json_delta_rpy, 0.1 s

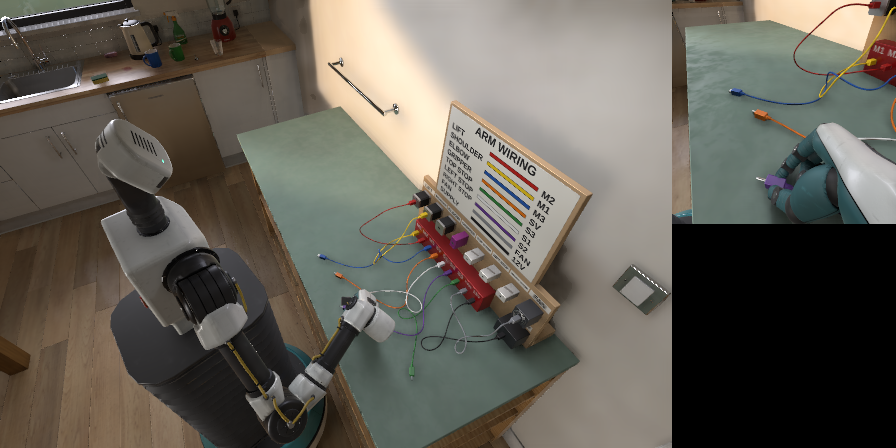R 366 -204 13, -29 51 -81, 87 50 0, 0, tips 17 35 124, 16 56 125, 7 44 68, -10 40 61, -21 40 55. Base. Camera 3 -695 1039, 40 57 -72, 78 -62 -6

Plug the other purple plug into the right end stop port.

{"arm": {"position": {"x": -0.2, "y": 0.0, "z": 0.8}}}
